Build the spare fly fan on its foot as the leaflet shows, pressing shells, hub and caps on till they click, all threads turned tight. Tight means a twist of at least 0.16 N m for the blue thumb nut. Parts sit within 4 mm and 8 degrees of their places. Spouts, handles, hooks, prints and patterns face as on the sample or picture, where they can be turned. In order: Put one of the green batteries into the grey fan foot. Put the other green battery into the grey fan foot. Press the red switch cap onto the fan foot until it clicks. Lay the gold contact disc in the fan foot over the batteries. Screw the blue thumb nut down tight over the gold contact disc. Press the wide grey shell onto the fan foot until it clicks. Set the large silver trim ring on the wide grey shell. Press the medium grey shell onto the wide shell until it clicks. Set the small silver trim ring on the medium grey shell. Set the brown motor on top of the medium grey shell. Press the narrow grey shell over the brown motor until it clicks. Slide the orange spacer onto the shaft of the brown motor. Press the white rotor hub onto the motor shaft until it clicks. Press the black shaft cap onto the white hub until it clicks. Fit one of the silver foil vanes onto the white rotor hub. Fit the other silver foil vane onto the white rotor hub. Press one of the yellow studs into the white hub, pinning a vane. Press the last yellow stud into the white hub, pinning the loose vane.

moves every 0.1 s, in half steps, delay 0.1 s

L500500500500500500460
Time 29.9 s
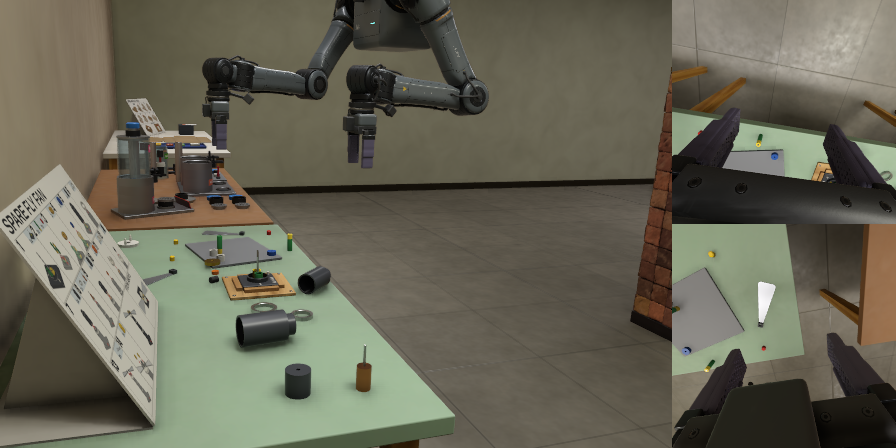C513 R416545683500600500470500595094e479498748 L517549635500600500530500405094e594504678

L496504499500504500460
L491510499500510500460
L478520499500520500500
L465530497500534500500
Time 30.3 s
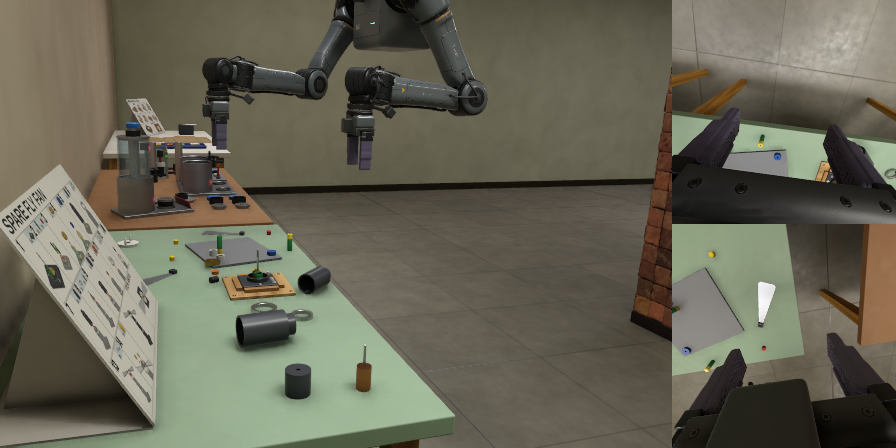C513 R416545683500600500470500595094e479498748 L515551635500600500522500402084e592505678

L454540497500546500460
L447548495500552500460
L441554495500558500474
L441554495501560502500
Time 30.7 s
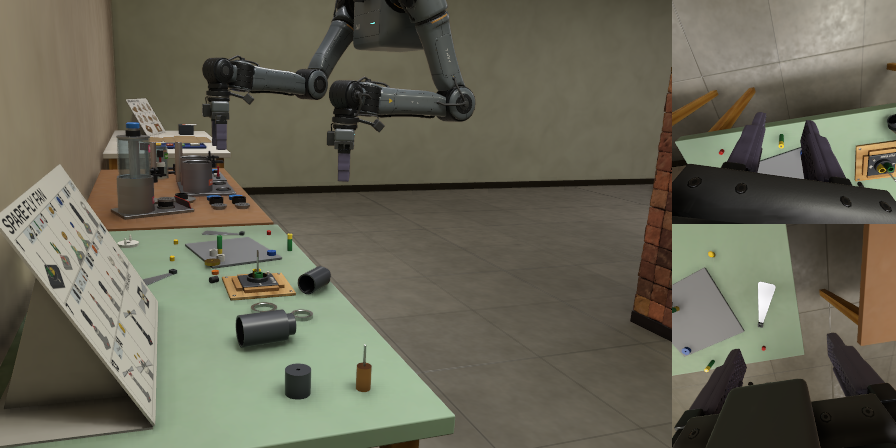C513 R416545683500600500470500595094e479498748 L503562634501600500483500401029e582510677

L441554495501558502500
L441554495498558501500
L441554495498560501500
L443554494500558500500
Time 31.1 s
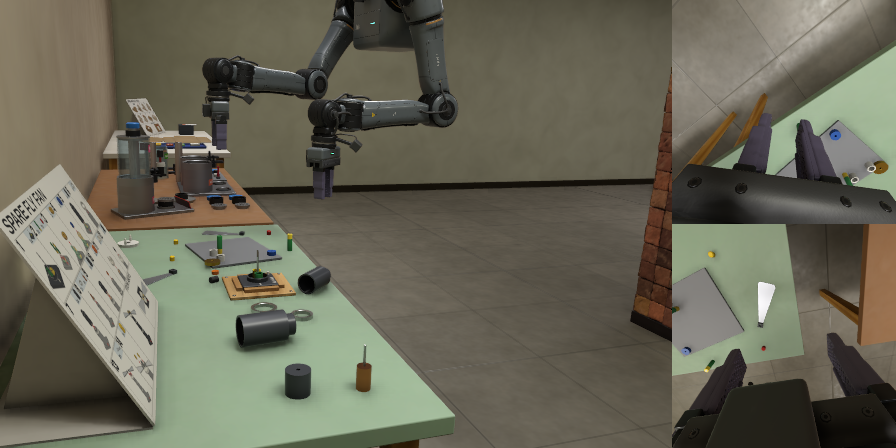C513 R416545683500600500470500595094e479498748 L490574633500600500441500419029e570513675

L441554495501558502500
L441552495501558502500
L446548496500554500500
L454542495498548501500
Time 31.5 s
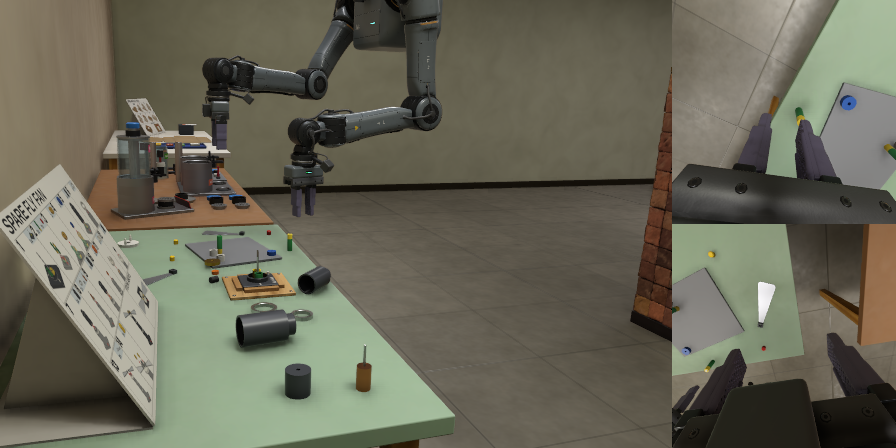C513 R416545683500600500470500595094e479498748 L478586632501600500412501452029e558515670

L465532497501536502500
L478520499501522502500
L489510500500510500500
hold
